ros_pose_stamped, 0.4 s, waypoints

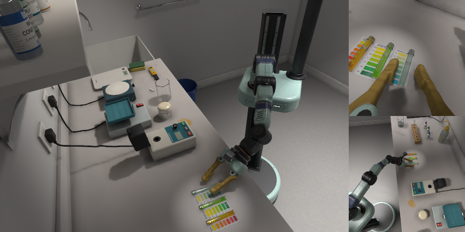R 615 -61 30, 64 -53 -56, -64 -77 0, 35. Camera 1040 80 704, -67 -38 -64, -41 91 -11
pose: {position: {x: 0.6146, y: -0.0614, z: 0.0297}, orientation: {x: 0.830, y: -0.302, z: 0.441, w: 0.160}}
gripper: {position: 0.0350}

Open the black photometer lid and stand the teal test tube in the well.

pose: {position: {x: 0.6149, y: -0.0610, z: 0.0198}, orientation: {x: 0.830, y: -0.301, z: 0.441, w: 0.160}}
